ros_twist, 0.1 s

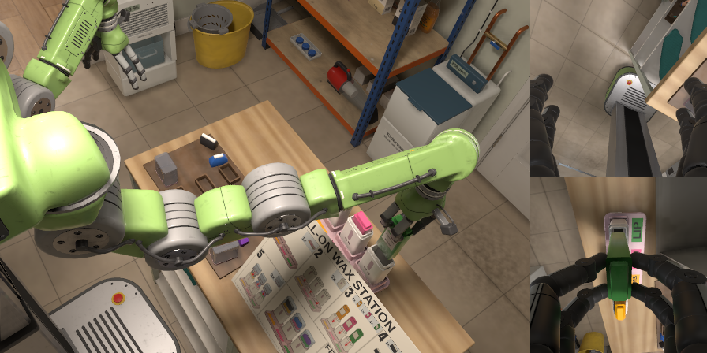R 618 -448 265, 0 1 -100, -98 21 0, 18, tips 19 -16 145, 18 18 146, -18 17 146, -18 -17 145. L 392 346 196, 0 0 -100, 42 -91 0, 126, tips 18 74 147, 18 -74 147, -18 -74 147, -18 74 147. Base. Camera 14 -590 1133, 42 38 -82, 77 -63 10

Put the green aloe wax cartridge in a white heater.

right_twist: {linear: {x: 0.000, y: 0.000, z: -0.013}, angular: {x: 0.00, y: 0.00, z: 0.00}}
right_gripper: {position: 0.003}
right_thumb: {thumb_x: 0.000, thumb_y: 0.000, thumb_z: 0.000}
right_index: {index_x: 0.000, index_y: 0.000, index_z: 0.000}
right_middle: {middle_x: 0.000, middle_y: 0.000, middle_z: 0.000}
right_ring: {ring_x: 0.000, ring_y: 0.000, ring_z: 0.000}
left_twist: {linear: {x: 0.000, y: 0.000, z: 0.000}, angular: {x: 0.00, y: 0.00, z: 0.00}}
left_gripper: {position: 0.126}
left_thumb: {thumb_x: 0.000, thumb_y: 0.000, thumb_z: 0.000}
left_index: {index_x: 0.000, index_y: 0.000, index_z: 0.000}
left_middle: {middle_x: 0.000, middle_y: 0.000, middle_z: 0.000}
left_ring: {ring_x: 0.000, ring_y: 0.000, ring_z: 0.000}
cmd_vel: {linear: {x: 0.000, y: 0.000}, angular: {z: 0.00}}
